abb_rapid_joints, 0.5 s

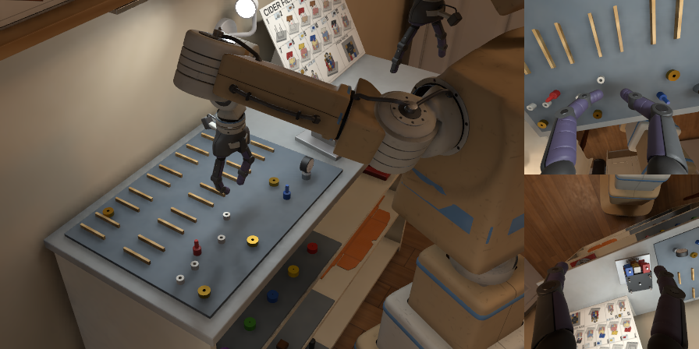R joints 132 10 -116 96 -69 38 84, 387 -132 267, 0 0 -100, 0 100 0, 126, tips 0 -74 146, 0 74 147. L joints 111 44 -127 99 -65 10 -112, 400 358 93, 0 0 -100, 26 -97 0, 25, tips 0 21 146, 0 -20 147. Torso joints 503. Base. Camera -449 797 871, 67 -41 -62, -52 -86 0
T_ROB_R: MoveAbsJ [132.1,10.2,-115.6,95.8,-68.7,38.2,83.7], vmax, fine, tool0;
T_ROB_R: g_MoveTo 126.1;
T_ROB_R: Set_thumb [0.0,-74.4,146.1];
T_ROB_R: Set_index [0.0,73.7,146.7];
T_ROB_L: MoveAbsJ [110.8,43.6,-126.7,99.1,-65.3,10.2,-111.8], vmax, fine, tool0;
T_ROB_L: g_MoveTo 25.1;
T_ROB_L: Set_thumb [0.0,21.2,146.2];
T_ROB_L: Set_index [0.0,-20.5,146.8];
Set_torso [503.4];
Set_base [0.0,0.0,0.0];

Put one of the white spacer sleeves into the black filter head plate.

T_ROB_R: MoveAbsJ [132.1,10.1,-115.6,95.7,-68.7,38.2,83.7], vmax, fine, tool0;
T_ROB_L: MoveAbsJ [110.8,43.6,-126.8,99.1,-65.3,10.1,-111.9], vmax, fine, tool0;
T_ROB_L: g_MoveTo 25.2;
T_ROB_L: Set_thumb [0.0,21.7,146.1];
T_ROB_L: Set_index [0.0,-20.8,146.9];
Set_base [-4.1,20.6,0.0];
